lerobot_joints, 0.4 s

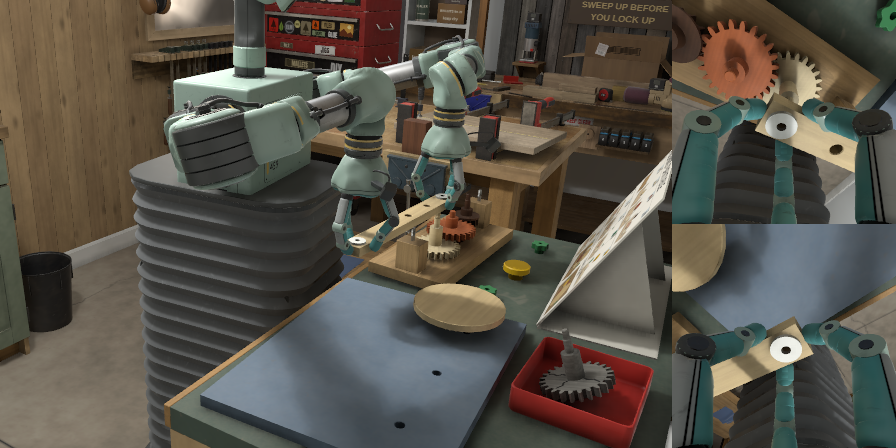R joints 108 55 -89 128 -112 118 16, 370 -243 145, 0 0 -100, -95 -31 0, 38, tips 0 -27 146, 23 14 146, -23 14 146. L joints 108 23 -93 109 -108 107 9, 431 55 144, 1 0 -100, 75 -67 1, 38, tips 0 28 146, 23 -13 146, -23 -14 146. Torso joints 330. Base. Camera 732 -1208 565, -36 86 -35, 92 40 4
{"right_j1.pos": 108.0, "right_j2.pos": 54.9, "right_j3.pos": -89.2, "right_j4.pos": 128.3, "right_j5.pos": -112.2, "right_j6.pos": 118.1, "right_j7.pos": 16.4, "right_grip.pos": 26, "right_thumb_x.pos": 0.0, "right_thumb_y.pos": -27.0, "right_thumb_z.pos": 146.0, "right_index_x.pos": 23.0, "right_index_y.pos": 13.5, "right_index_z.pos": 145.6, "right_middle_x.pos": -22.7, "right_middle_y.pos": 14.2, "right_middle_z.pos": 146.0, "left_j1.pos": 108.0, "left_j2.pos": 23.0, "left_j3.pos": -93.1, "left_j4.pos": 108.6, "left_j5.pos": -107.6, "left_j6.pos": 107.1, "left_j7.pos": 9.2, "left_grip.pos": 26, "left_thumb_x.pos": 0.0, "left_thumb_y.pos": 27.5, "left_thumb_z.pos": 146.1, "left_index_x.pos": 23.0, "left_index_y.pos": -12.9, "left_index_z.pos": 146.4, "left_middle_x.pos": -22.8, "left_middle_y.pos": -13.5, "left_middle_z.pos": 146.3, "t1.pos": 330.3, "forward.pos": 0.0, "left.pos": 0.0, "turn_left.pos": 0.0}

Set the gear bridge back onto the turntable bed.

{"right_j1.pos": 105.1, "right_j2.pos": 36.3, "right_j3.pos": -86.8, "right_j4.pos": 122.1, "right_j5.pos": -111.4, "right_j6.pos": 114.8, "right_j7.pos": 30.5, "right_grip.pos": 16, "right_thumb_x.pos": 0.0, "right_thumb_y.pos": -18.0, "right_thumb_z.pos": 143.2, "right_index_x.pos": 12.3, "right_index_y.pos": 7.2, "right_index_z.pos": 141.1, "right_middle_x.pos": -12.6, "right_middle_y.pos": 5.4, "right_middle_z.pos": 141.7, "left_j1.pos": 110.6, "left_j2.pos": 38.0, "left_j3.pos": -97.9, "left_j4.pos": 110.6, "left_j5.pos": -108.0, "left_j6.pos": 107.9, "left_j7.pos": -4.9, "left_grip.pos": 16, "left_thumb_x.pos": 0.0, "left_thumb_y.pos": 19.4, "left_thumb_z.pos": 143.2, "left_index_x.pos": 12.7, "left_index_y.pos": -7.6, "left_index_z.pos": 142.3, "left_middle_x.pos": -13.8, "left_middle_y.pos": -3.8, "left_middle_z.pos": 141.5, "t1.pos": 330.7, "forward.pos": -0.2, "left.pos": 0.1, "turn_left.pos": 0.0}
